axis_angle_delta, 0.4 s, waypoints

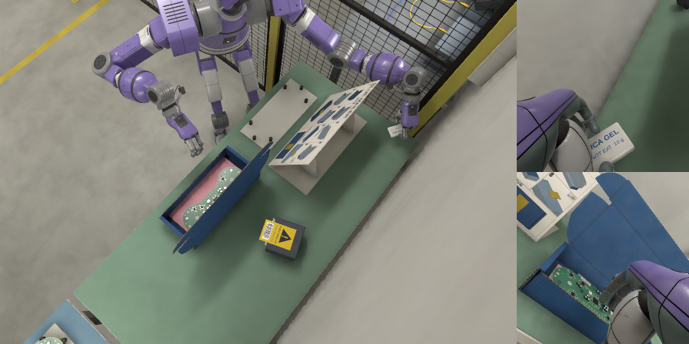R 433 -271 126, 33 -7 -94, 86 43 27, 60, tips 15 9 124, 21 84 125, 4 84 125, -13 85 121. L 599 517 59, 7 -5 -100, -97 23 -8, 25, tips 16 -19 107, 16 -74 108, 6 -44 64, -10 -42 58. Base. Camera 1021 -246 1349, -32 13 -94, 33 94 2

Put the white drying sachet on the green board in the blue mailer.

right gripper: 6.0; index: 0.0 0.0 0.0; middle: 0.0 0.1 0.0; ring: 0.0 0.0 0.0
left position: 3.7 -2.4 15.3; rotation: -0.18 -0.97 -0.16 19.0; gripper: 1.1; thumb: 0.0 -0.3 -0.1; index: 0.0 0.4 -0.1; middle: 0.0 0.0 0.0; ring: 0.0 0.1 0.0
